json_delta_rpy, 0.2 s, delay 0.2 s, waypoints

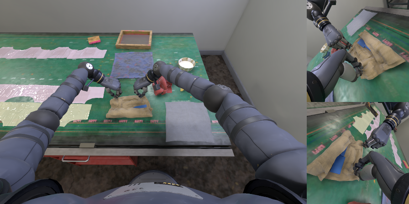R 594 74 897, 0 1 -100, -2 100 1, 0, tips 15 41 124, 24 50 125, 6 50 125, -10 41 60, -21 40 54. L 587 221 898, 0 -4 -100, 6 100 -4, 0, tips 16 -33 123, 24 -45 124, 6 -42 123, -10 -43 56, -22 -42 51. Base. Head 0 55. Camera 122 0 1501, 57 0 -82, 0 -100 0

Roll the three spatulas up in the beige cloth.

{"right": {"position": {"x": 0.1, "y": 0.1, "z": -0.3}, "rotation": {"roll": -0.2, "pitch": 0.2, "yaw": 0.0}, "thumb": {"thumb_x": 0.3, "thumb_y": 3.7, "thumb_z": -0.3}, "index": {"index_x": -0.7, "index_y": -2.3, "index_z": -0.7}, "middle": {"middle_x": -0.2, "middle_y": -2.3, "middle_z": -1.4}, "ring": {"ring_x": -0.1, "ring_y": 0.3, "ring_z": 0.0}, "little": {"little_x": 0.6, "little_y": 0.0, "little_z": 0.6}}, "left": {"position": {"x": 0.2, "y": -0.1, "z": 0.0}, "rotation": {"roll": 0.4, "pitch": 0.2, "yaw": 0.7}, "thumb": {"thumb_x": 1.2, "thumb_y": -15.4, "thumb_z": -5.3}, "index": {"index_x": -2.9, "index_y": 7.1, "index_z": -3.0}, "middle": {"middle_x": -1.2, "middle_y": 5.7, "middle_z": -3.6}, "ring": {"ring_x": -0.2, "ring_y": -0.3, "ring_z": -0.2}, "little": {"little_x": 0.4, "little_y": 0.0, "little_z": 0.0}}}
